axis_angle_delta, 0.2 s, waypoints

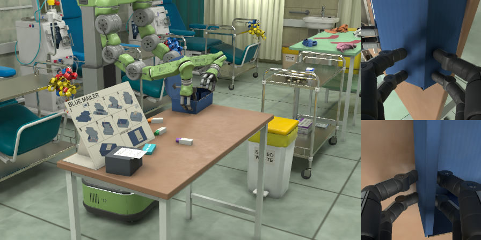R 560 -154 32, 2 18 -98, 1 98 18, 3, tips 18 -8 143, 18 11 141, -18 10 142, -18 -9 143. L 563 78 81, -2 -79 -62, 2 62 -79, 35, tips 18 24 147, 18 -27 147, -18 -27 147, -18 25 147. Base. Camera 1569 -2400 794, -41 86 -32, 90 43 0

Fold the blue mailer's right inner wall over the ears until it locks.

right position: -0.3 0.1 -1.4; rotation: 0.71 0.70 -0.02 1.1; gripper: 0.0; thumb: 0.0 2.2 -1.3; index: 0.0 -2.9 -1.7; middle: 0.0 -2.9 -1.7; ring: 0.0 3.4 -2.3
left position: 0.5 -0.5 -1.0; rotation: 1.00 -0.02 -0.02 24.4; gripper: 3.6; thumb: 0.0 0.1 -0.1; index: 0.0 0.1 0.0; middle: 0.0 0.4 -0.1; ring: 0.0 -0.1 0.0
base: 0.0 0.0 0.0
